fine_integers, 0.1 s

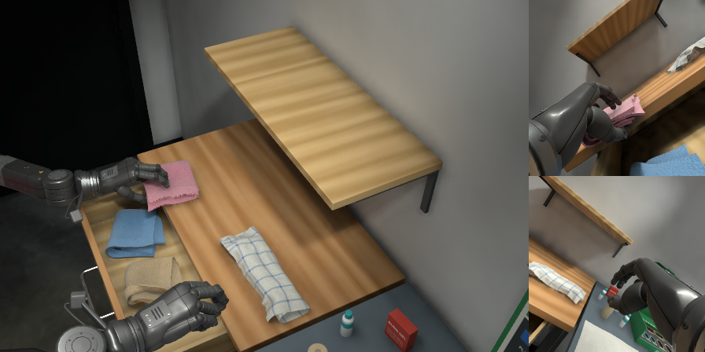R 509 -374 961, 67 8 -74, 74 8 67, 22, tips 15 28 124, 23 66 125, 6 66 125, -10 40 66, -21 39 60. L 563 109 796, 75 -15 -64, -63 13 -76, 45, tips 15 -14 124, 24 -75 125, 6 -74 126, -10 -40 67, -21 -39 59. Base. Camera 348 -911 1771, 32 66 -68, 89 -45 -1
50950,-37436,96074,16996,19089,7397,2227,1494,2834,12415,2329,6550,12522,634,6572,12490,-1013,4025,6621,-2150,3879,5991,56291,10937,79639,-15465,18976,-8827,4513,1484,-1450,12448,2371,-7504,12543,602,-7423,12573,-954,-4021,6652,-2091,-3919,5935,0,0,0

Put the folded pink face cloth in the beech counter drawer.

50947,-37438,96073,16991,19086,7397,2223,1496,2805,12409,2327,6545,12524,631,6591,12487,-1017,4035,6642,-2070,3906,5922,56168,10949,79680,-15463,18981,-8827,3691,1484,-1850,12448,2371,-7003,12543,602,-6823,12573,-956,-4022,6652,-2071,-3920,5948,2,0,0
